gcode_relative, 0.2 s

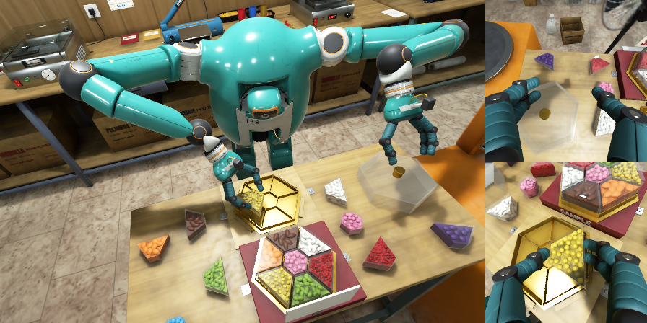R 430 -81 87, 42 52 -74, 70 -70 -9, 50, tips 0 -34 145, 12 34 147, -12 33 147. L 445 321 199, 64 12 -76, 18 -98 0, 79, tips 0 49 145, 12 -48 146, -12 -48 146. Camera 858 -94 683, -69 0 -72, 9 99 -9

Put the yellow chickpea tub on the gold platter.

T1 G91 G1 X4.9 Y-0.7 Z-6.1 A0.0 B-0.3 C0.0 S35.4
T2 G91 G1 X0.0 Y0.0 Z0.0 A0.0 B0.0 C0.0 S79.8
